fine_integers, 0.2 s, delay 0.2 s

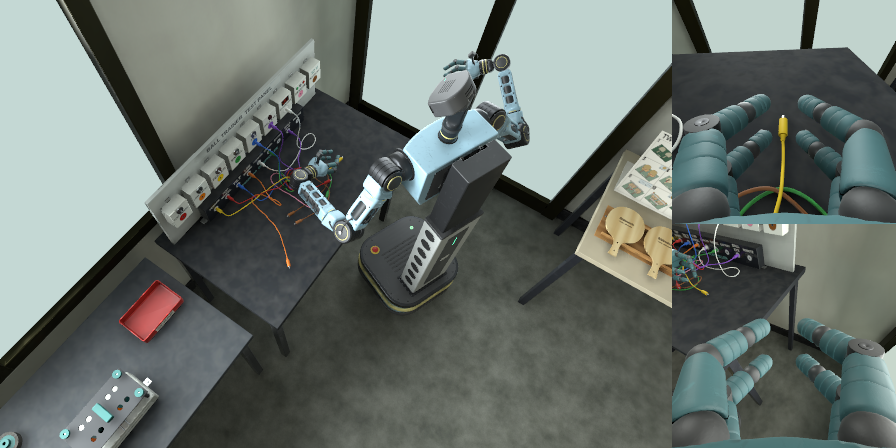R 405 -358 253, 58 70 -42, 77 -64 0, 22, tips 19 -19 131, 19 19 131, -19 19 131, -19 -19 131. L 410 224 74, 25 -92 -30, -96 -26 0, 22, tips 19 19 131, 19 -19 131, -19 -19 131, -19 19 131. Base. Camera -544 887 1731, 37 -27 -89, -55 -84 3
40483,-35761,25346,-21002,-9833,-13434,2219,1856,-1924,13100,1857,1915,13115,-1857,1909,13113,-1857,-1927,13087,40957,22433,7442,16573,-12634,12087,2230,1857,1923,13070,1857,-1927,13113,-1857,-1898,13114,-1857,1937,13104,0,0,0

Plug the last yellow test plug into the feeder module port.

40501,-35761,25337,-21007,-9838,-13432,2214,1856,-1910,13095,1857,1862,13121,-1857,1899,13115,-1857,-1921,13092,41267,21525,5977,16507,-12692,12021,485,1857,1023,12770,1857,-427,12613,-1857,-398,12615,-1857,437,12604,7,1,-1
